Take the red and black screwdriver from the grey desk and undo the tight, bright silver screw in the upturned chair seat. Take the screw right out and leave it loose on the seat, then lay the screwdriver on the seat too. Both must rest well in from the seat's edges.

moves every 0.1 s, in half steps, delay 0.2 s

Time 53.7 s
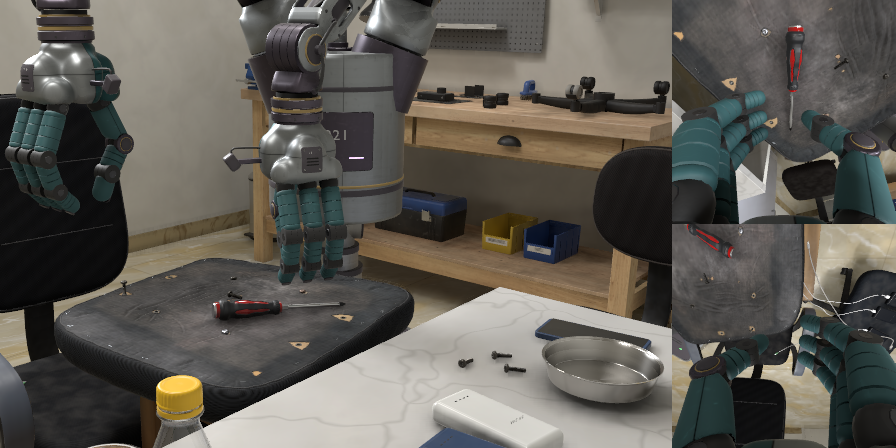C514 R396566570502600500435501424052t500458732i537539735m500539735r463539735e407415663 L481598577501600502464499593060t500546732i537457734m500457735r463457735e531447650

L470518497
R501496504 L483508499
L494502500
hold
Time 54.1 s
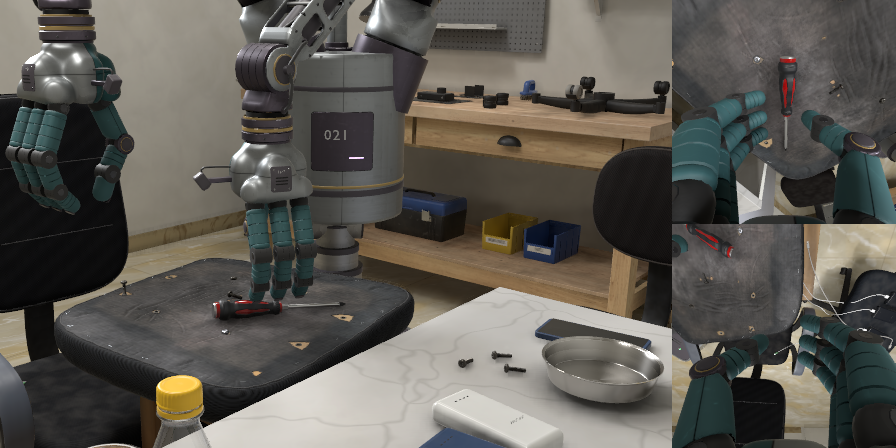C514 R396566570501600500436501423052t500458732i537539735m500539735r463539735e408415663 L472604576501600501464500593060t500546732i537457734m500457735r463457735e525453650

L503496503
hold
hold
hold
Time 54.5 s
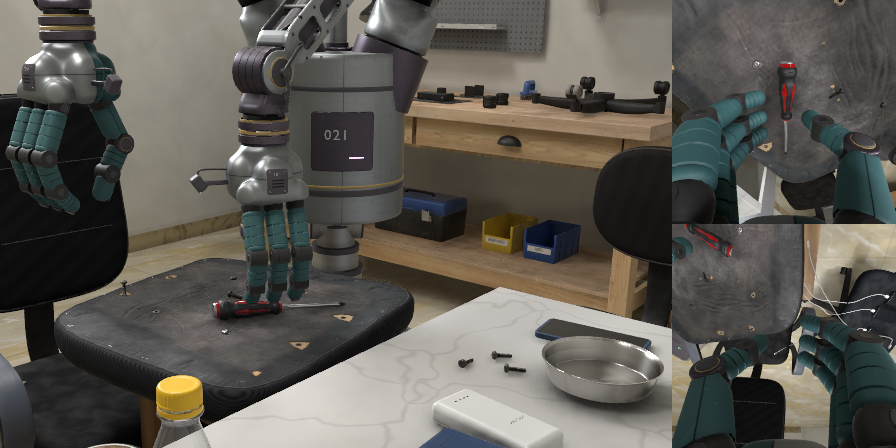C514 R396566570501600500436501423052t500458732i537539735m500539735r463539735e408415663 L471605576500600500464500593060t500546732i537457734m500457735r463457735e525452650

R504494502
L503496500
hold
hold
hold
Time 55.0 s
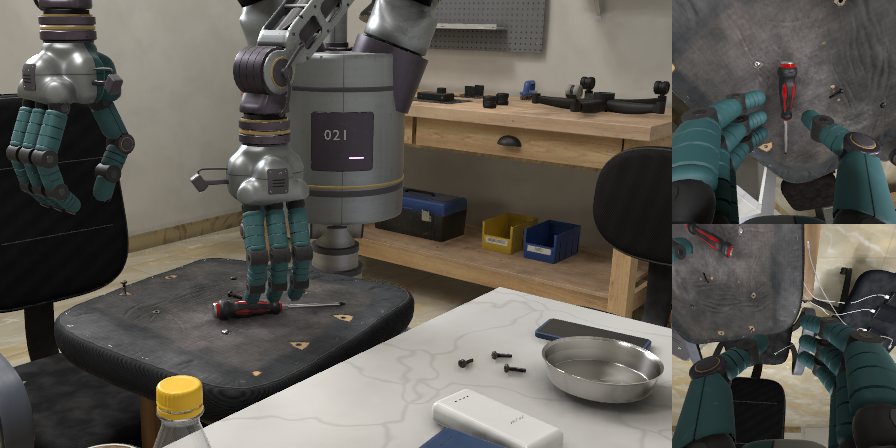C514 R396566570501600500436501423052t500458732i537539735m500539735r463539735e408415663 L472605576500600500464500593060t500546732i537457734m500457735r463457735e526453650

L500498503t500495500i500505500m500505500r500505500
L500502506
L500506506t500495500m500505500r500505500
L500506506t500495500i500504500m500504500r500504500
L498506504t500495499
